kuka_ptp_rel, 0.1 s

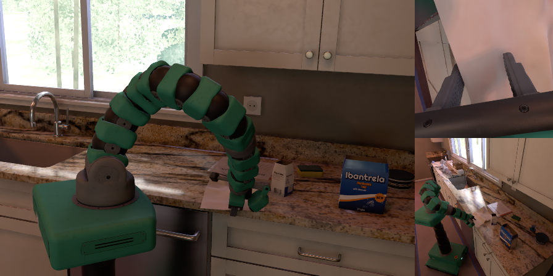R joints 9 13 36 32 -58 7 33, 476 37 4, 22 57 -79, 45 66 60, 50. Torso joints 424. Camera -260 -1191 619, 44 86 -26, 89 -45 3

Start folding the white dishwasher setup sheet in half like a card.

PTP_REL {A1 0.16, A2 -0.26, A3 -0.13, A4 0.05, A5 0.28, A6 0.16, A7 0.31}
